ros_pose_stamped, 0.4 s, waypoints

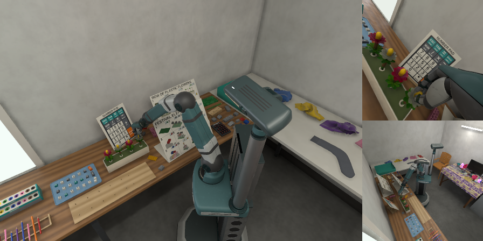R 523 -307 169, 1 -1 -100, 82 -57 2, 6, tips 15 35 124, 24 55 126, 6 58 125. Base. Camera 151 690 1192, 6 -75 -66, -100 -6 -3
pose: {position: {x: 0.5233, y: -0.3071, z: 0.1687}, orientation: {x: 0.887, y: 0.462, z: 0.003, w: 0.008}}
gripper: {position: 0.0060}
thumb: {thumb_x: 0.0154, thumb_y: 0.0352, thumb_z: 0.1243}
index: {index_x: 0.0241, index_y: 0.0546, index_z: 0.1255}
middle: {middle_x: 0.0064, middle_y: 0.0578, middle_z: 0.1253}
base: {forward: 0.0000, left: 0.0000, turn_left: 0.000}

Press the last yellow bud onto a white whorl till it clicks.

pose: {position: {x: 0.5214, y: -0.3068, z: 0.1491}, orientation: {x: 0.887, y: 0.462, z: 0.003, w: 0.008}}
gripper: {position: 0.0000}
thumb: {thumb_x: 0.0164, thumb_y: 0.0500, thumb_z: 0.1193}
index: {index_x: 0.0223, index_y: 0.0486, index_z: 0.1230}
middle: {middle_x: 0.0062, middle_y: 0.0508, middle_z: 0.1226}
base: {forward: -0.0001, left: 0.0000, turn_left: 0.000}
